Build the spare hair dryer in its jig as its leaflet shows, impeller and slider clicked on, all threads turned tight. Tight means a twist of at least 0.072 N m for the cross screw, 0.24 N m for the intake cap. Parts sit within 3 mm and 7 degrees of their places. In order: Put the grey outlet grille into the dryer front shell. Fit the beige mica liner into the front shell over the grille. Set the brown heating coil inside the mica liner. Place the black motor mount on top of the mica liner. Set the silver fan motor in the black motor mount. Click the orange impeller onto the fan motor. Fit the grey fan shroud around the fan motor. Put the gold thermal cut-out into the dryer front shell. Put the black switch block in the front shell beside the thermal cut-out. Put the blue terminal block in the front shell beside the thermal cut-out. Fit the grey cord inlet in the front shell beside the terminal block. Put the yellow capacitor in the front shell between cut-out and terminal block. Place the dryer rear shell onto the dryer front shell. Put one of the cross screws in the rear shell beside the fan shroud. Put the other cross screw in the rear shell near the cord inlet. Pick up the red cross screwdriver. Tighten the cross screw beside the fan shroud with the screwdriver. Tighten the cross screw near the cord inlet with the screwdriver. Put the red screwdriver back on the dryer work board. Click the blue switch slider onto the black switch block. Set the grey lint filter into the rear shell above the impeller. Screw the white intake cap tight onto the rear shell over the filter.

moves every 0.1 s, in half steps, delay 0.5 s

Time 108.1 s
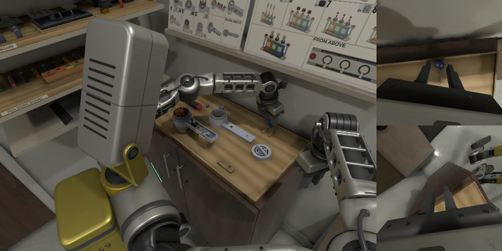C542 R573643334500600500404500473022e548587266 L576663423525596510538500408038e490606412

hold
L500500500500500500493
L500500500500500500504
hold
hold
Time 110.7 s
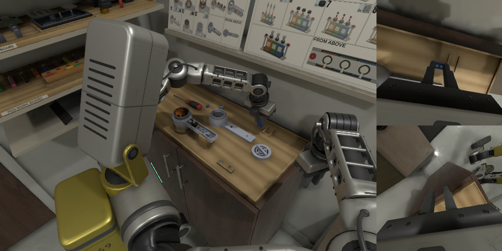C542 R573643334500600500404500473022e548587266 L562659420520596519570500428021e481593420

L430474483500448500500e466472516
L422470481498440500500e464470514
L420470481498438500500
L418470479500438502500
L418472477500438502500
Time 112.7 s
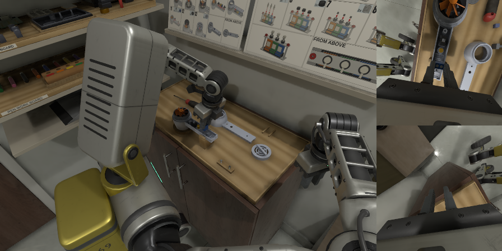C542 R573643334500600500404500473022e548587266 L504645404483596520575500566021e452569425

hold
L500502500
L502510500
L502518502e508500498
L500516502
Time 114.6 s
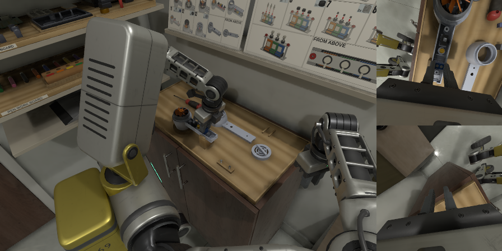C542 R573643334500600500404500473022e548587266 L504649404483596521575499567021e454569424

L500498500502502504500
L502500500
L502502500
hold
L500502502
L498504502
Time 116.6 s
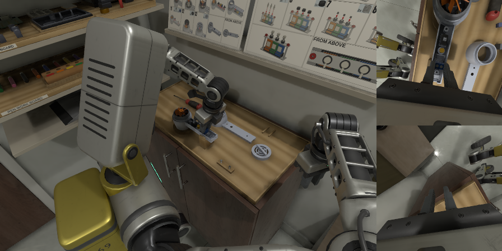C542 R573643334500600500404500473022e548587266 L504649404482596522575499566021e455569424

L498502504
L498502502
L498502500
hold
L498504498
hold
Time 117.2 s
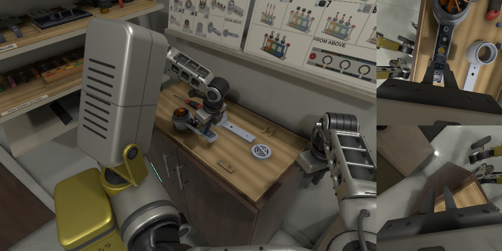C542 R573643334500600500404500473022e548587266 L504649404481596522576500565021e455569424

L500502498
L502500500
L504500500
hold
hold
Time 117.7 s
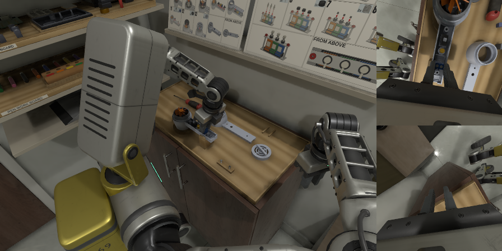C542 R573643334500600500404500473022e548587266 L503649404481596522576500565021e455569424

L500502502
hold
hold
hold
L500502502
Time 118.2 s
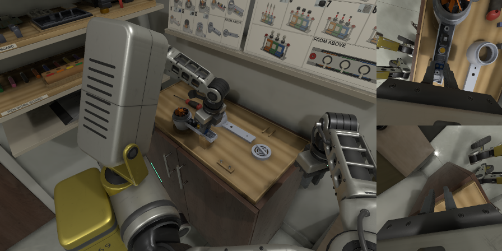C542 R573643334500600500404500473022e548587266 L504649404481596522576500565021e456569424

L502506502
hold
L502502500
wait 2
L502502500500500498511
hold
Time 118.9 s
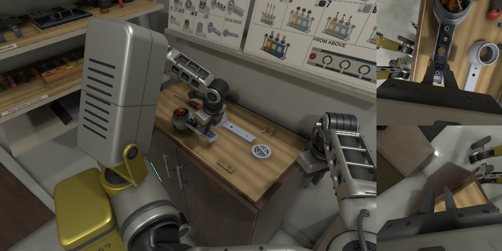C542 R573643334500600500404500473022e548587266 L504650404480596522576500565021e456570424

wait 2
L500490504500502500500
L500468510500504500500
L500458530500514500504
L499468560498528500500
L499486576496534500500e455532547
L501496576498534498500e459552556
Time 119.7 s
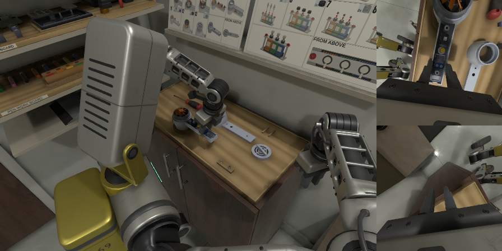C542 R573644334500600500404500473022e548587266 L504650405481596522576500565032e455569424

L501508578498536498500e461556552
L501518590498542498500e457560548
L501526600498548500500e454562545
L501528604496550500500
L501528604496550498500
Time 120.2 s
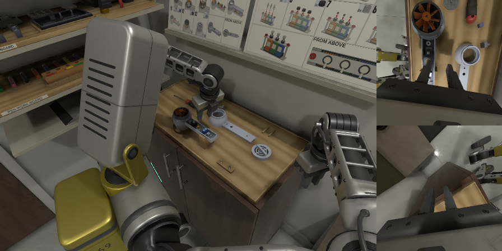C542 R573644334500600500404500473022e548587266 L504643419488596524589500545036e445575433

L501528602496548498500
L507526590498548500500e478542516
L517526572498546500500e496534512
L528522544498540500500
L540516512498532500500
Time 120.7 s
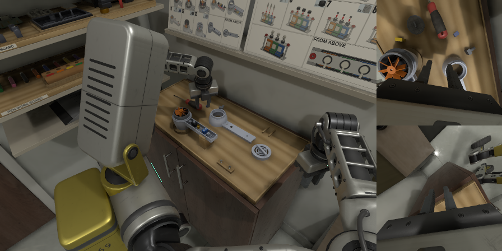C542 R573643334500600500404500473022e548587266 L504649445499597523600500504036e433590444

L542512492498524500500
L534512490500516500500
L528512492500512500500
L526512492500512500500
L526512492498512500500
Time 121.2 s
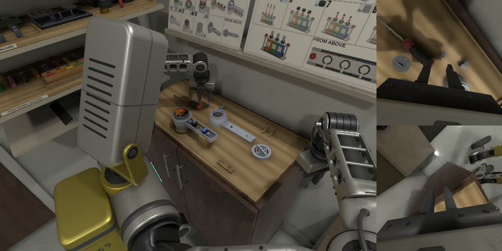C542 R573643334500600500404500473022e548587266 L509655461507598519594500467036e434597446

L526510490498514500500
L526508492500514500500
L528506490500514500500
L526504492498512500500
L524504492498510500500
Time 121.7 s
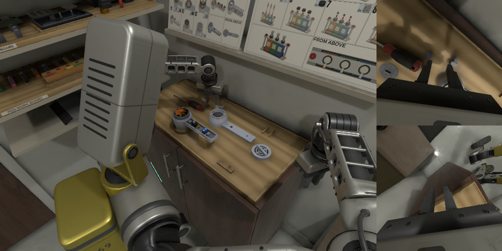C542 R573643334500600500404500473022e548587266 L517659459509598517589500455036e441598445

L518504496500508500500
L512502498500506500500
L506500500
hold
hold
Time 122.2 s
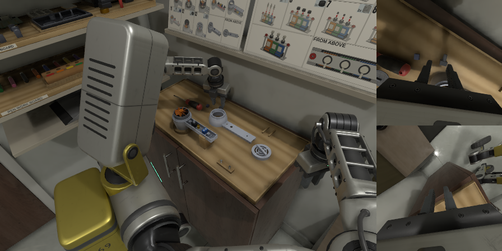C542 R573643334500600500404500473022e548587266 L524660456511598515583499445036e447599444

hold
L500510500
L500520500
L500520500
L500510500
L500504500
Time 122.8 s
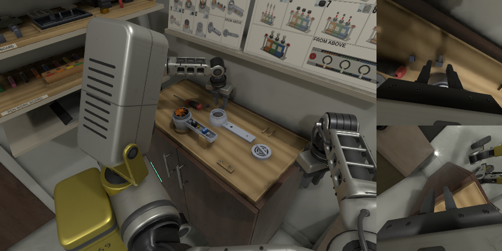C542 R573643334500600500404500473022e548587266 L526661456511598514582499442036e448599444

hold
hold
L500500500500500502478
hold
hold
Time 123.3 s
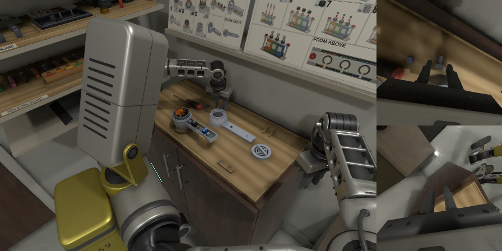C542 R573643334500600500404500473022e548587266 L526664456511598515582499442036e449601444

hold
L500500500500500500493
L500500500500500500504
hold
hold
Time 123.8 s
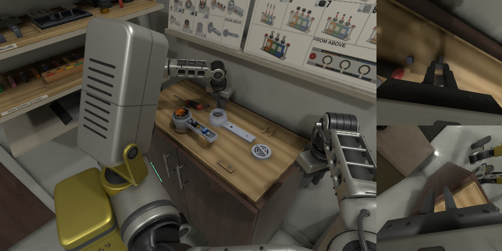C542 R573643334500600500404500473022e548587266 L526664456510598514582500442019e449601444

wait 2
L496488500500504498500
L490478502500508498500
L482480506500512500500
L478490506500514500500e476492504
L474496506500514500500
L474494506500514500500
L476492508500514502500
L478490506500514502500
L476490506500514500500
L476488506500516500500
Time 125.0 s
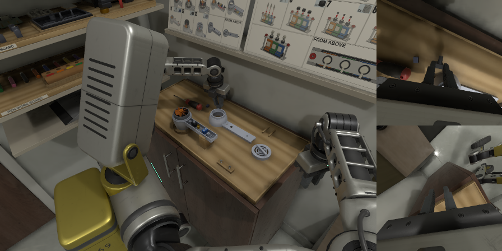C542 R573644334500600500404500473022e548587266 L522661457512598514576499435019e443599445

L474486508500516500500
L472482508500516500500
L464472510500522500500
L460468506500528500500
L470474490500530500500
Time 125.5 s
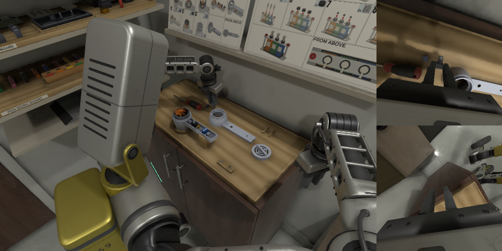C542 R573643334500600500404500473022e548587266 L515658459514598512567500425019e436600447

L484484466500534502500
L497484438500542502500
L505480416500552500500e498486496
L507480406500556500500
L509482402500558500500
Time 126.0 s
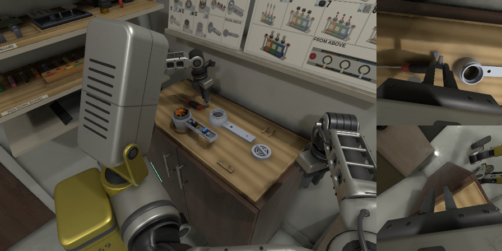C542 R573643334500600500404500473022e548587266 L507652461516598509550500413019e426601447

L509482402498558500500
L507482404498558502500
L507482404500558502500
L507482402500556500500e534476492
L507484402498556500500e536474490
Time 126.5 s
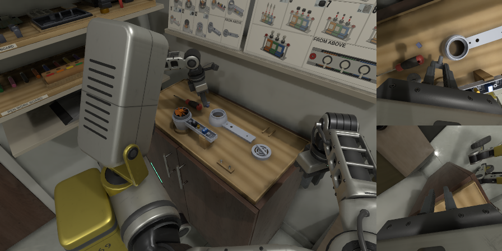C542 R573644334500600500404500473022e548587266 L507647441518598502507501400019e426598447

L507488406498556500500
L505498418498550500500
L503504434500540500500
L502514456500526500500
L502520476498514500500
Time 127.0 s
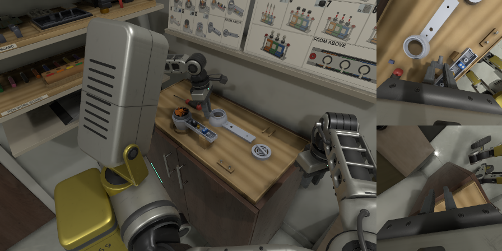C542 R573643334500600500404500473022e548587266 L509642415516598493455501411019e434593445

L502520492498506500500
L502514498
L500508500
L500506500
hold
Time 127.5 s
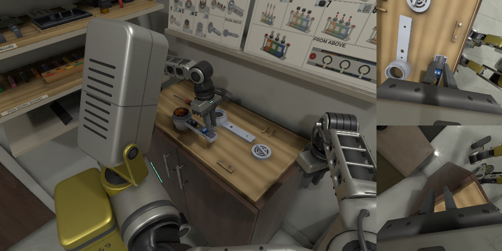C542 R573644334500600500404500473022e548587266 L510643397512598487426500433019e443592443

hold
hold
L498510502
L496518504
L498516502
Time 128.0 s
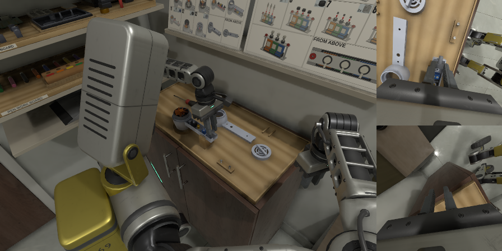C542 R573643334500600500404500473022e548587266 L510646397512598486425500434019e443593443

L500508500
L500504500
L498502502
L498502502
L498502500
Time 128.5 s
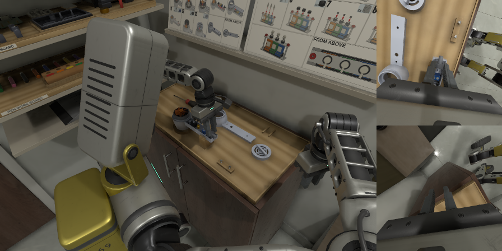C542 R573643334500600500404500473022e548587266 L510649397512598486425500434019e443595444

L498504498
L500504498
L500508500e500494498
L500510502
hold
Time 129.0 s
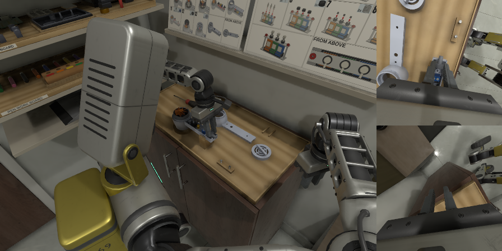C542 R573643334500600500404500473022e548587266 L510649397512598486425500434019e442595444

hold
hold
L500500500502502500511
hold
L500500500500500500500
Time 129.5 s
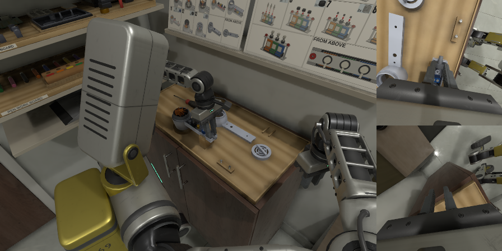C542 R573643334500600500404500473022e548587266 L510650397512598486425500434019e442594444

hold
L500496500
L498480498
L496466492502500502500
L488468472510498510500
L481480454518498516500
L481490450518500514500
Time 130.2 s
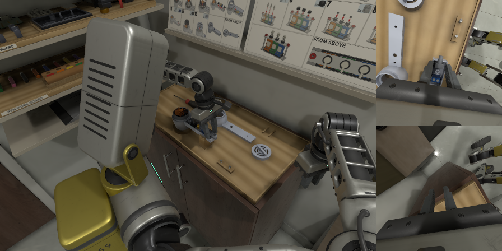C542 R573643334500600500404500473022e548587266 L510650397512598487425500434030e443594444

L484494460514500512500
L490498478508500508500
hold
hold
hold
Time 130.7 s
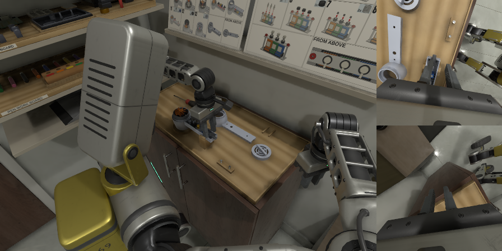C542 R573644334500600500404500473022e548587266 L507644390504600495425500434030e450587438

B500500504
B500500515
B500500530
R500500502 B500500545
R500500504 L498500502 B500500557
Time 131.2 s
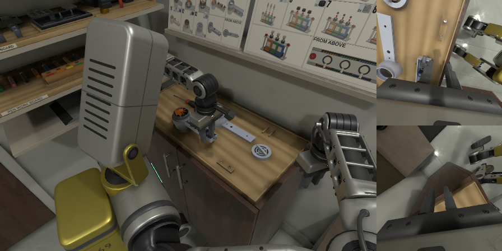C542 R573643334500600500404500473022e548587266 L505643386500600501425500434030e453585436

B500500566
R498500502 B500500571
B500500572
B500500568
B500500561
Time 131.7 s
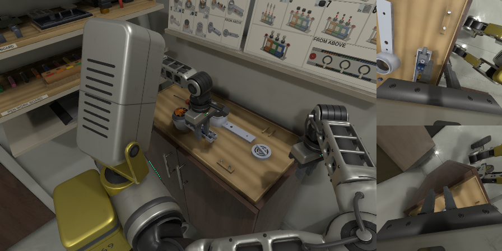C542 R571644347500600500407500463022e554587280 L498643392500600500432500426030e438585437

B500500551
B500500537
R502500498 B500500522
L502500498
R502500498
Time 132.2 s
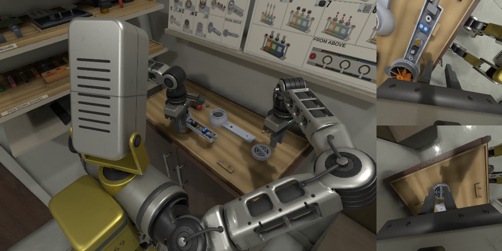C542 R559644380500600500419500441022e560587310 L477644404500600500453500411030e409585432

L502500500
hold
hold
hold
L500496512500478500500
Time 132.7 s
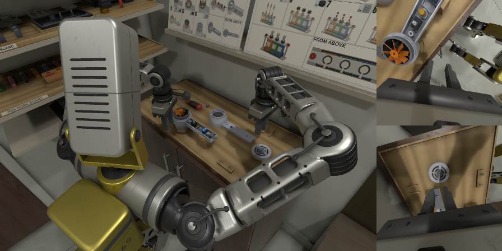C542 R553644390500600500426500433022e561587318 L469644407500600500462500407030e401585429

L500494526500456500508
L500492538500438500500
L501490546500426500500e488490494
L499488548500420500500e488486492
L501488548500420500500e490488494
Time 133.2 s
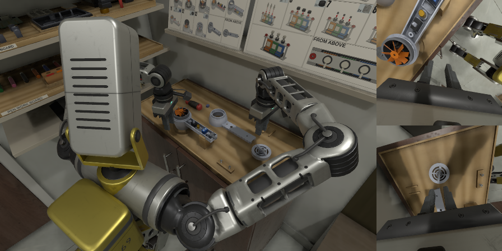C542 R553644390500600500426500433022e561587318 L470643408500600500468500405030e401585429

L501490548500420500500e494492494
L501492548500418500500e496492494
L501494548500418500500e498492496
L501498548500420500500e500492496
L501500548500420500500
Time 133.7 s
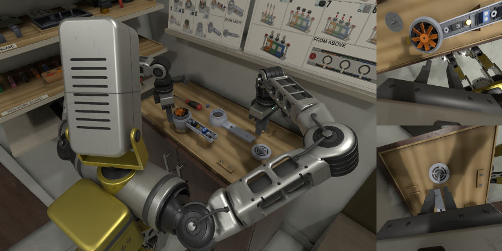C542 R553643390500600500426500433022e561587318 L469640419500600500533500406038e398582427

L501500548502420500500
L501500548502422500500
L500504544500426500500e508494498
L500520536500438500500e508498500
L500538528500454500500e506508506
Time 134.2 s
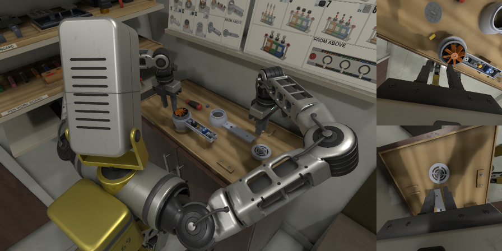C542 R553644390500600500426500433022e561587318 L470639432500600499589500455038e398581426

L500562520500468500500e504518510
L500572514500478500500e504530516
L500560506502488500500e500534516
L500536504502494500500e498526512
L500518502500496500500
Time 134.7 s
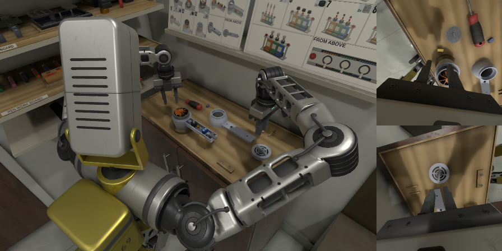C542 R553643390500600500426500433022e561587318 L470643443500600499599500514038e400581427

L500510500
hold
hold
hold
L502518502500498500500
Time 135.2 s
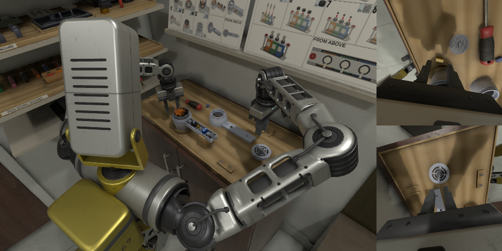C542 R553643390500600500426500433022e561587318 L470656445500600500597500526038e401587430

L504534502
L502536500500498500500
L500524500
L500512500
L500508500
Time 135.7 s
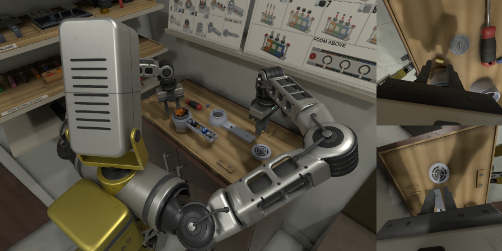C542 R553643390500600500426500433022e561587318 L470658445500600500596500527038e401588430

hold
hold
L500500500500500500478
hold
hold
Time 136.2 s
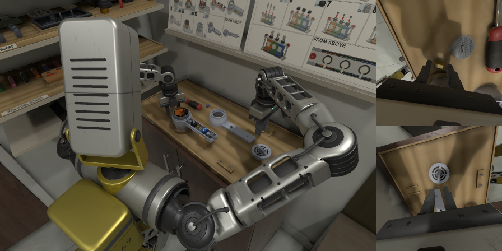C542 R553644390500600500426500433022e561587318 L470664445500600500596500528038e402591431

hold
hold
hold
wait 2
L500468500500500500493
L500434500500500500504
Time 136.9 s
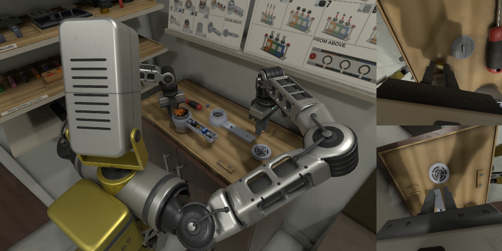C542 R553644390500600500426500433022e561587318 L470664445500600500596500528021e402591431

L500406500e494460482
L504400494500498500500
L514410482500494500500
L524430470500490500500
L541454450500484502500
L557474431500478500500e550468479
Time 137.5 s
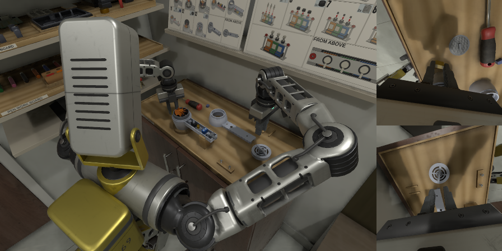C542 R553644390500600500426500433022e561587318 L470652445500600500596500528021e400586429

L567490419500472500500e560470477
L569500413500470500500e566474475
L571510411500470500500e572480473
L569516413500472498500e572484471
L559524427498476498500e562492473
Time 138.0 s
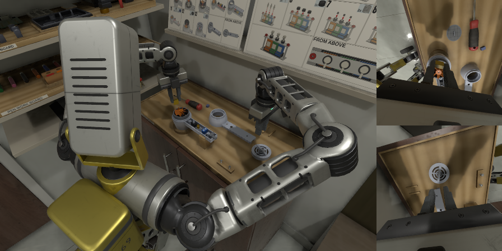C542 R553644390500600500426500433022e561587318 L479636435500600500592500539021e407577424

L543530446498480500500
L526532470500488500500
L512530486
L502522496
L500514500
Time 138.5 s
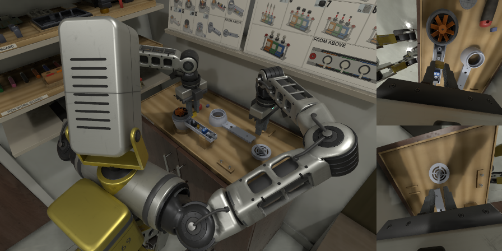C542 R553644390500600500426500433022e561587318 L497639412500600500579500561021e426572417

L500508502
L500506500
L500504500
hold
hold
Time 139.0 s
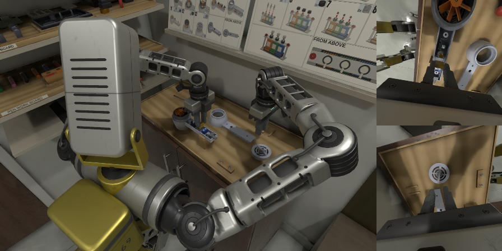C542 R553644390500600500426500433022e561587318 L500645408500600500576500566021e431574416

hold
L502510500500498500500
L502518500
L502518500
hold
L500504500
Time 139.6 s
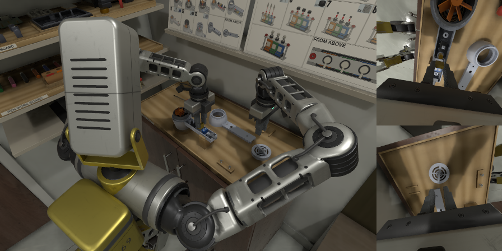C542 R553644390500600500426500433022e561587318 L500646408500600500576500565021e431574416

hold
L498502500
L498504498
hold
L500504498
